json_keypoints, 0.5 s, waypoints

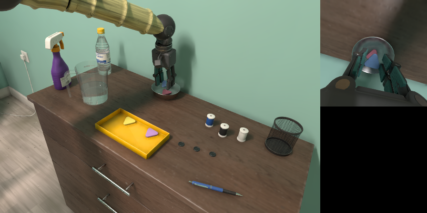R 1053 -374 64, 14 -2 -99, -3 100 -2, 42. Camera 351 -827 520, 68 46 -57, 59 -81 5
{"arm": {"points": [1037.0, -372.0, 183.3, 1054.2, -405.0, 65.1, 1052.5, -343.0, 63.8]}}

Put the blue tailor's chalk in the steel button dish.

{"arm": {"points": [1040.3, -372.7, 155.3, 1057.4, -403.8, 37.1, 1055.8, -345.6, 35.9]}}
